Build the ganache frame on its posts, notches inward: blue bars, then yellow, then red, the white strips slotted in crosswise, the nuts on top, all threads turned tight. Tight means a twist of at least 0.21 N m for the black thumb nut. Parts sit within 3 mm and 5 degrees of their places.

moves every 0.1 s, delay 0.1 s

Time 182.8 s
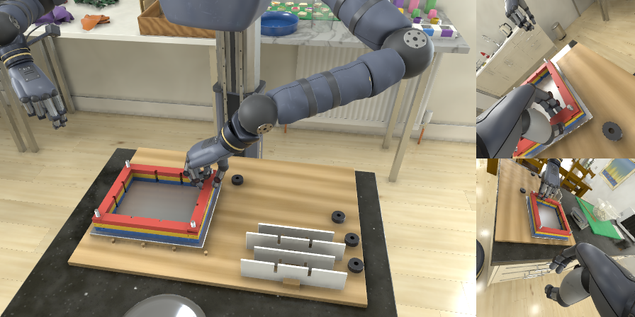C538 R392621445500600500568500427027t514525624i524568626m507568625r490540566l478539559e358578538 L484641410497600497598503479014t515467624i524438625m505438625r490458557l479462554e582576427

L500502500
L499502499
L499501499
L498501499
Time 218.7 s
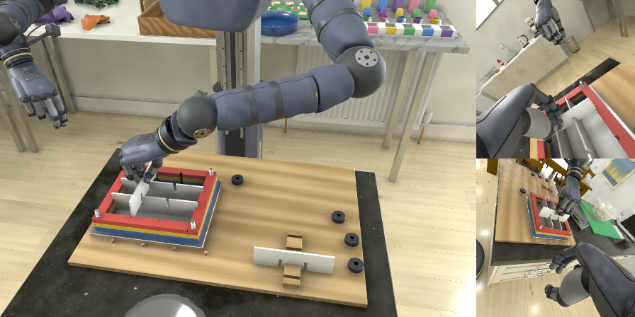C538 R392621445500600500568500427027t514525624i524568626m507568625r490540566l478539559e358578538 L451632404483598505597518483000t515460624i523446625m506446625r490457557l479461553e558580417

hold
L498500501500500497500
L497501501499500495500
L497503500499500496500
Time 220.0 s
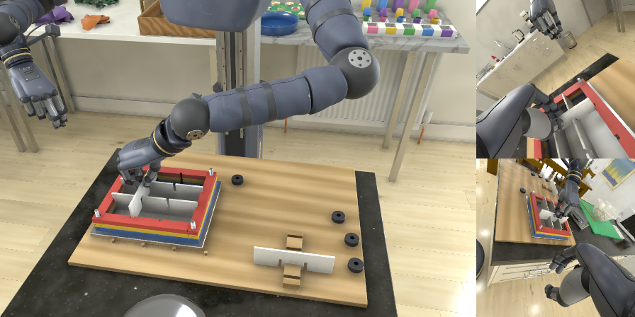C538 R392621445500600500568500427027t514525624i524568626m507568625r490540566l478539559e358578538 L450635404488599504598513483000t515460624i523446625m506446625r490457557l479461553e555580416

L500505500
L500508500
L500510500
L500509500
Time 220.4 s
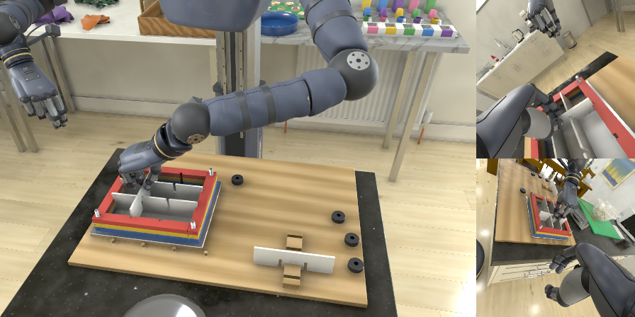C538 R392621445500600500568500427027t514525624i524568626m507568625r490540566l478539559e358578538 L450638404488599504598513483000t515460624i523446625m506446625r490457557l479461553e554582417

L500505500
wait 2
Lt502485494i499508497m499507496l500501501
Lt501495498i500503499m500503499
Lt500501500i500499500m500499500l500499500
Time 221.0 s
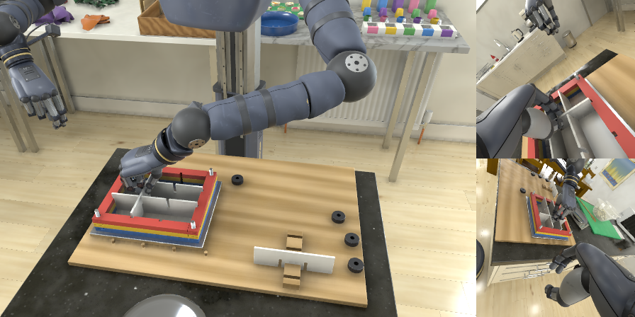C538 R392621445500600500568500427027t514525624i524568626m507568625r490540566l478539559e358578538 L450639404488599504598513483000t515460624i523446625m506446625r490457557l479462553e554582417

Lt500502500i500498500m500498500l500499500
Lt500503500i500496500m500496500
Lt500504500i500496500m500496500l501500500
Lt500504500i500496500m500496500r500502503l501500502
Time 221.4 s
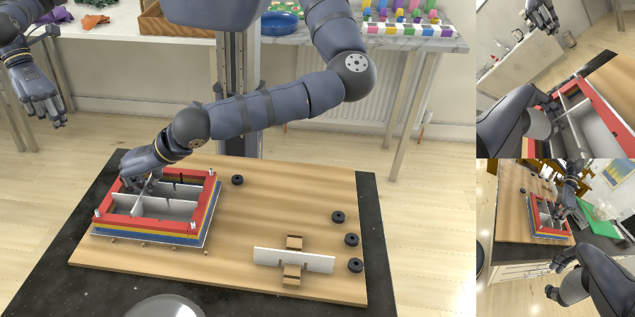C538 R392621445500600500568500427027t514525624i524568626m507568625r490540566l478539559e358578538 L450639404488599504598513483005t515463624i523443625m506443625r490457557l478461553e554582417

Li500497500m500497500r500501503l501501503
Lr500502506l501500505
Lr500501505
Lr500500504l500499503
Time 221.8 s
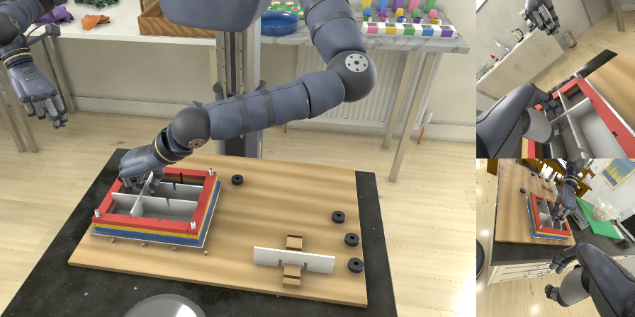C538 R392621445500600500568500427027t514525624i524568626m507568625r490540566l478539559e358578538 L450639404488599504598513483012t514467624i523440625m506440625r490459561l479461557e554582417

L500497500r500500502
L500493500r500500502l500500501
L502485499500499500500
L506479498500497500500e508486495
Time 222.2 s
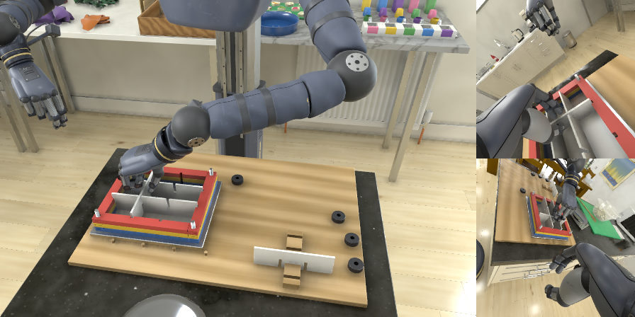C538 R392621445500600500568500427027t514525624i524568626m507568625r490540566l478539559e358578538 L450637404488599504598513483012t515467624i523440625m506440625r490459565l478461559e555581417

L516477492499491499500r500500501e521483498
L528479485499483498500e530485503
L542486478500475498500e541486510
L553493473501469498500e546486515
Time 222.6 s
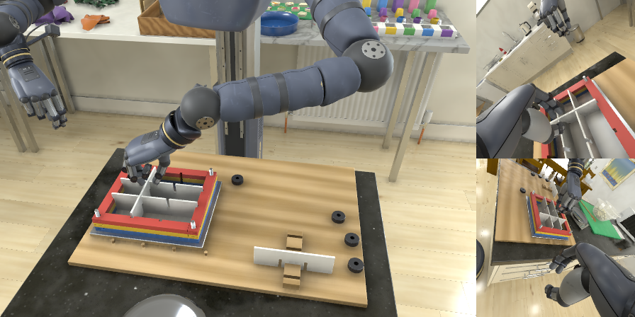C538 R391622445500600500568500427027t514525624i524568626m507568625r490540566l478539559e358578538 L459628399489599501599511501012t515467624i523440625m506439625r490459566l478461560e567574418

L560498469501465497500
L562499468501463497500
L562500468501462497500
L561500467501462497500
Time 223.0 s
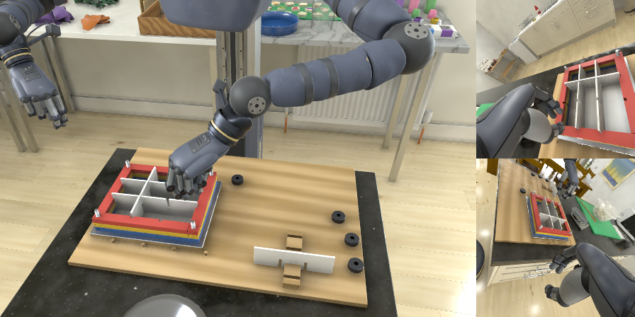C538 R392621445500600500568500427027t514525624i524568626m507568625r490540566l478539559e358578538 L484627386494600497586507550012t515467624i523440625m506439625r490459566l478461560e585570426

L561500466502463497500
L561501467502463498500
L557504469502465498500
L551507472502469498500
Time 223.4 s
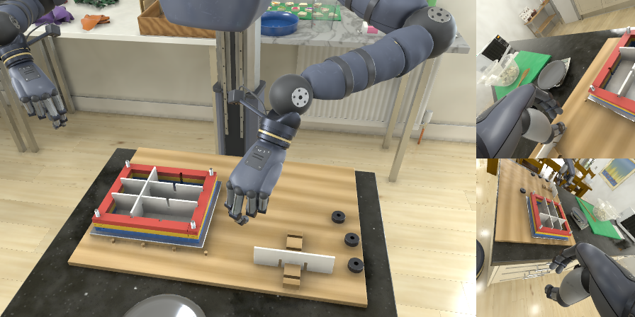C538 R392621445500600500568500427027t514525624i524568626m507568625r490540566l478539559e358578538 L510627371498600498547503588012t515467624i523440625m506439625r490459566l478461560e593567433

L539512479502477499500e503497502
L526515486501484499500
L513514493501491499500
L504511498
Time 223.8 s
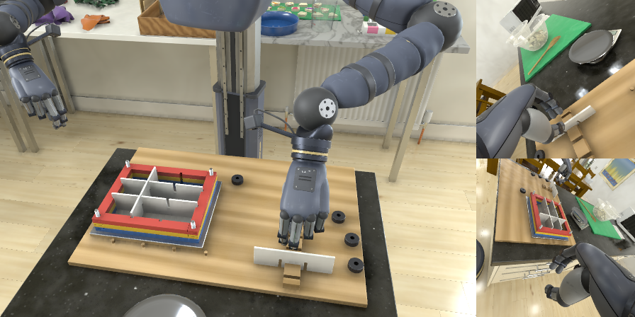C538 R392621445500600500568500427027t514525624i524568626m507568625r490540566l478539559e358578538 L525633363500600500518500598012t515467624i523440625m506439625r490459566l478461560e594567434

L500507500500500500500
hold
hold
hold
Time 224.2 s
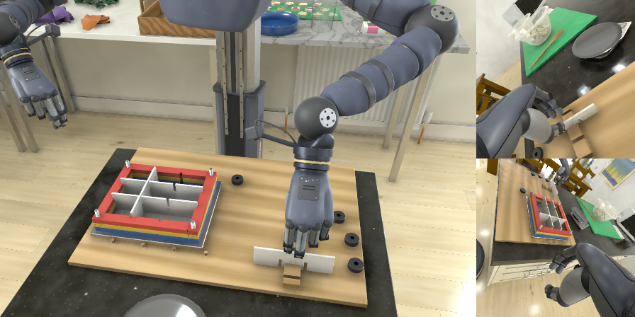C538 R392621445500600500568500427027t514525624i524568626m507568625r490540566l478539559e358578538 L526635363500600500517500599012t515467624i523440625m506439625r490459566l478461560e594567434

L500503500
L501508501
L501514501499500500500
L500516501
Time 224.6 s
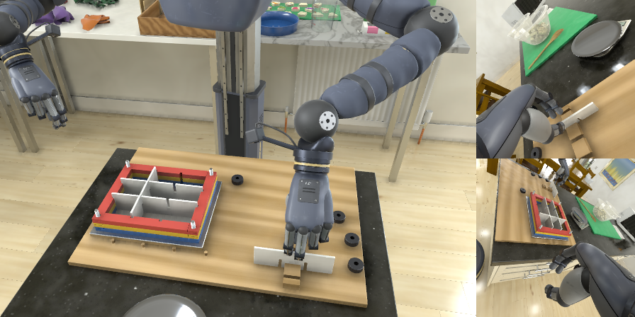C538 R392621445500600500568500427027t514525624i524568626m507568625r490540566l478539559e358578538 L526638363500600500517500599012t515467624i523440625m506439625r490459566l478461560e593569434

L500513501
L500508500
hold
hold
